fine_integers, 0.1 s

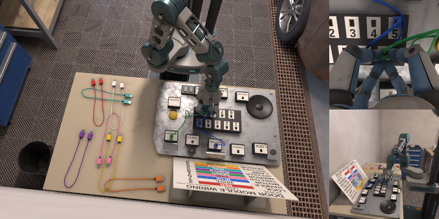R 400 164 77, 21 1 -98, -67 -72 -16, 9, tips 0 -18 156, 20 0 157, 0 10 153, -10 0 153. Base. Camera 830 6 1074, -38 -3 -93, -11 99 1
39957,16417,7675,-28201,11266,-3003,850,0,-1799,15561,1989,0,15713,0,952,15310,-998,0,15282,0,0,0

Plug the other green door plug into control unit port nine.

39754,16510,7465,-28202,11266,-3003,0,0,-685,15020,65,0,14719,0,-30,14723,-75,0,14758,0,2,0
